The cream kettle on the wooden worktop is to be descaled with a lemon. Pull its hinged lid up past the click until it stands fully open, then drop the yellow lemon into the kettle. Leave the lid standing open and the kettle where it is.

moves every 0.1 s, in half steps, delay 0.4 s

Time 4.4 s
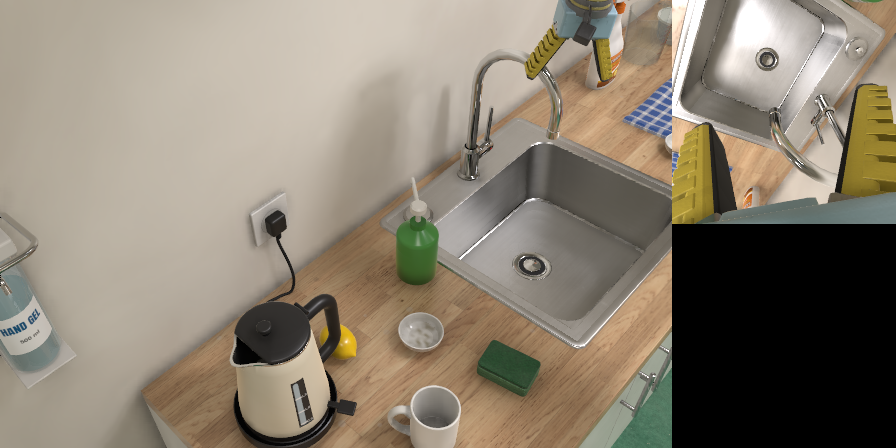C545 R588663499494600507400493504092e624612450

hold
R489502500501504502500
R471502502503508503497
R446502502505514507500e464514494
R424502502508520510500e450520490
R406502499509526514500e441522485
R396500499510530518495e438522480
R392500496509532520500e438522480
R393500491509532520500e438520475
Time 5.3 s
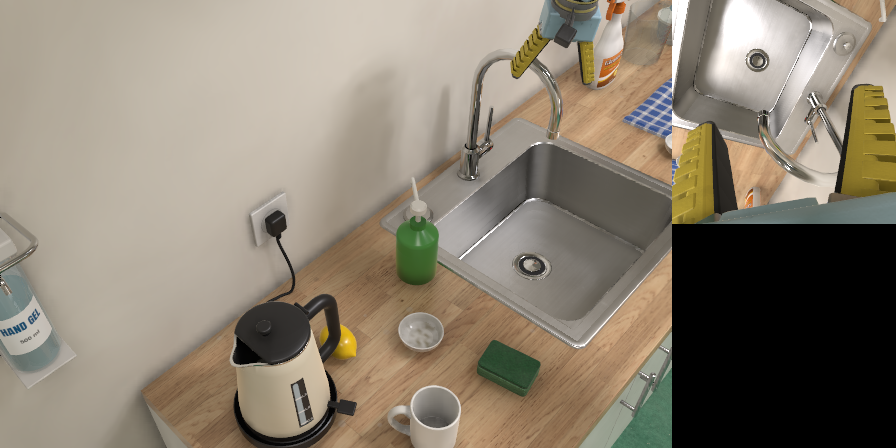C545 R577664499490599511402488514089e617614449

R398502487507532521500e439524473
R398502483505532521495e438526469
R403504479504530522500e441528466
R407504476501530521500e430536459
R410506473501530521497e426540454
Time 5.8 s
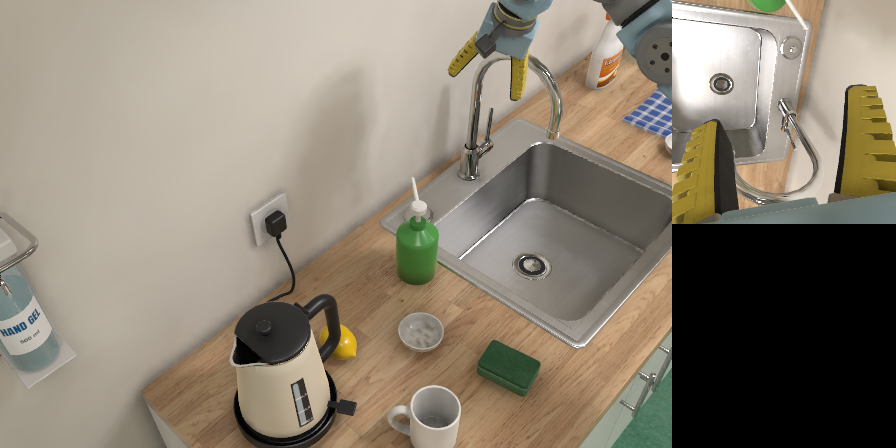C545 R548664497478595523413471540084e599620443

R410508468499530522500e434536451
R415508464499530522500
R416508460497530522500
R420512454495530523495
R422512453495530523500
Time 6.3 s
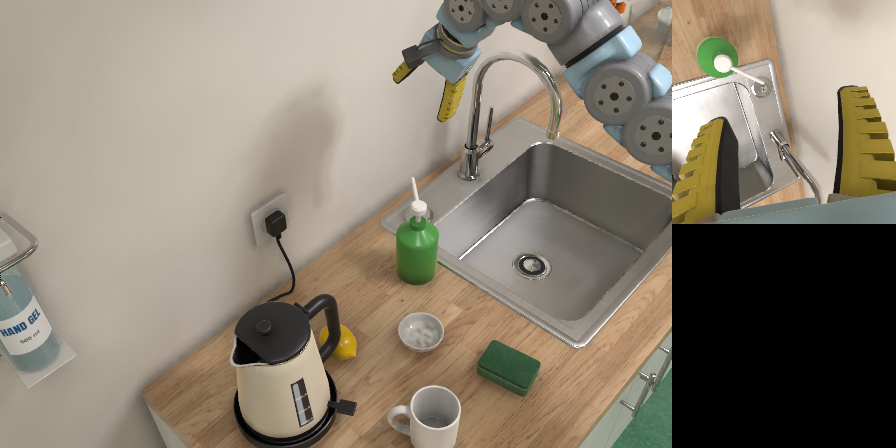C545 R523665490468590530435456562077e581629433

R428514451495530523497
R433516448494530524500
R434516445491528522497
R438518444491528522500
R443522440491530522497
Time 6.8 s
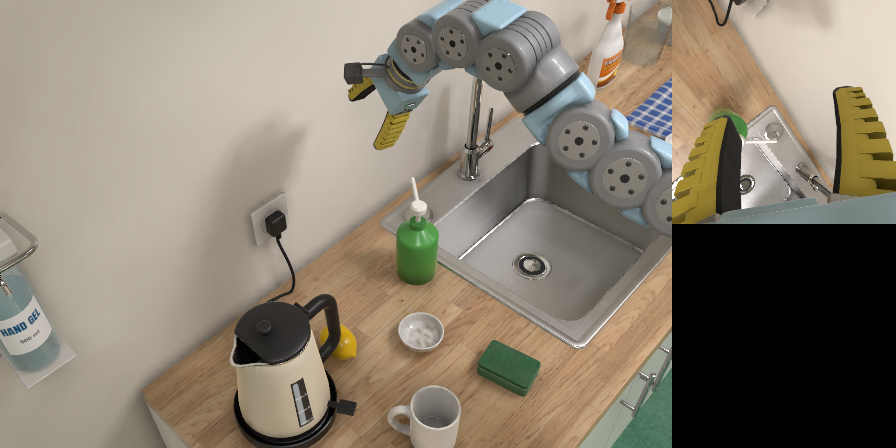C545 R501669478459584537466449579070e567636419

R444526433490530520500
R447522434490528520497
R454526429489528523500
R459530426489528523497
R462532422488528521500
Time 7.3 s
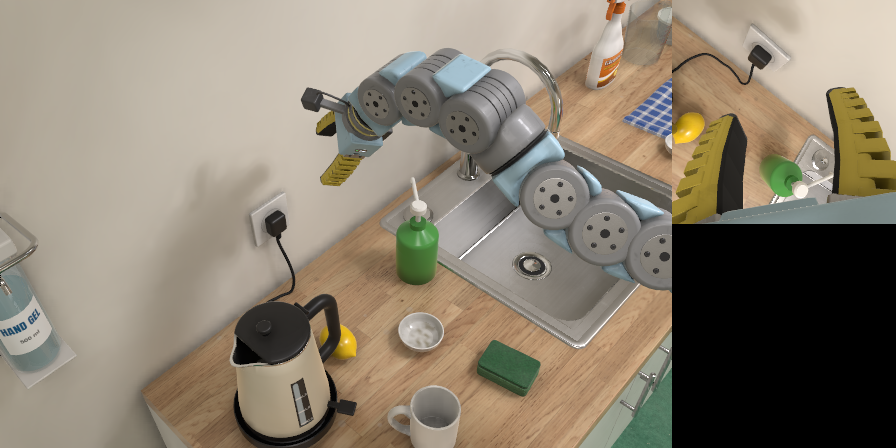C545 R484674462454578541500453588066e555644401

R466532421488528521496
R469530420488528521500
R476536415488528521496
R482538413488528521500
R487538409488528521496
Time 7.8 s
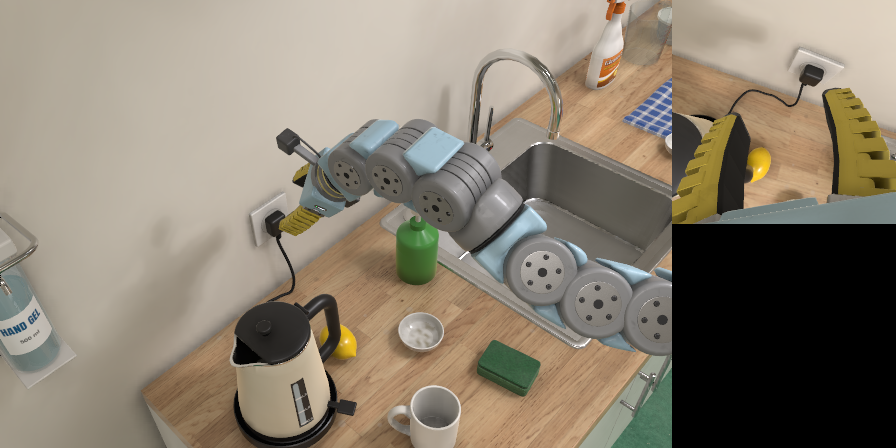C545 R473682441449573546532467589058e548654378

R492538407489526523500
R497540408490524520496
R500534417492522520500
R503526435493518515500
R505520456495512510500
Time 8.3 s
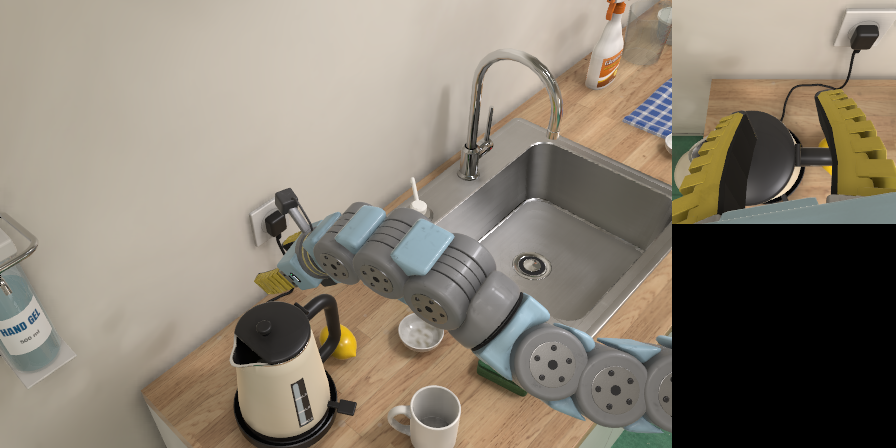C545 R468692417447568551559487579052e548665353

R499506479498508507500
R499502492
hold
R500500500
R500500500
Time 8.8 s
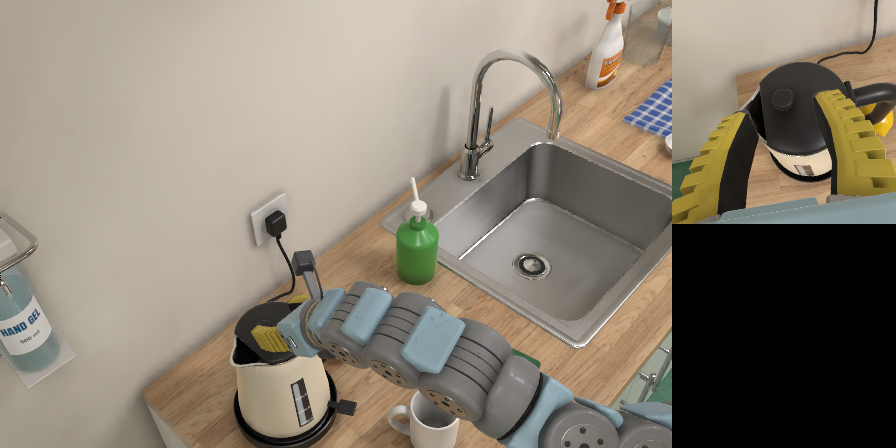C545 R469699401446564555571500570048e552671338

R496506506500500500497
R488514515
R478524523500498500497
R468534530
R468538530
R475532526
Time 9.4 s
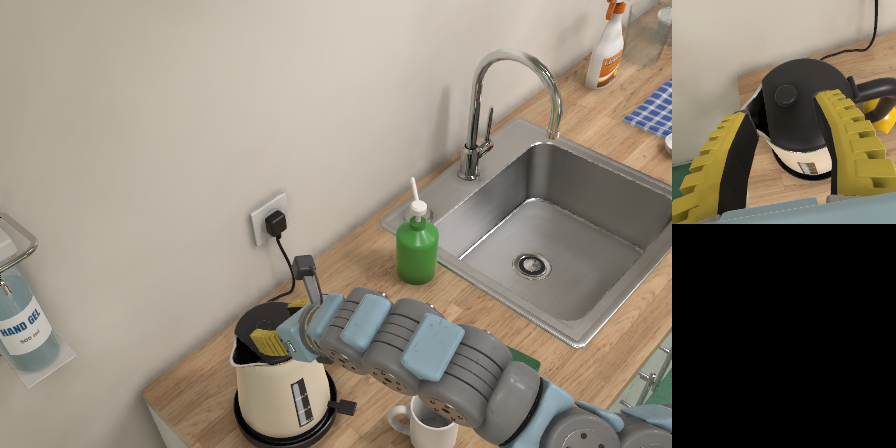C545 R468700402447564555572500570046e551672340

R485526516
R489514510498500501500
R496508506
hold
hold
